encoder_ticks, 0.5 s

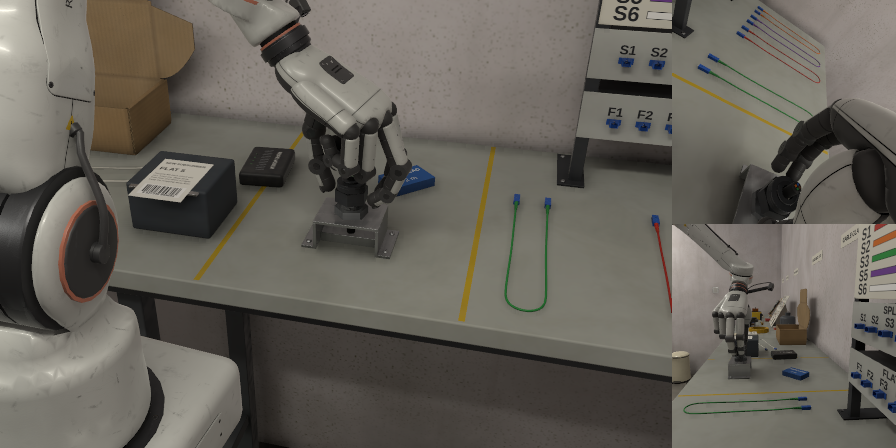R joints -5 18 115 -63 73 106, 550 -95 947, 2 0 -100, -8 -100 0, 53, tips 21 30 176, 34 104 178, 9 104 178, -14 58 93, -30 55 85. Torso joints 539. Camera -302 -379 1418, 81 29 -51, 34 -94 0
1994,2249,3351,1334,2873,3248,53,21,30,176,34,104,178,9,104,178,-14,58,93,-30,55,85,539

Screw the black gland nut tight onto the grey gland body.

2096,2088,3565,1261,2347,2991,48,21,35,175,34,100,177,9,101,177,-14,58,93,-30,55,84,539
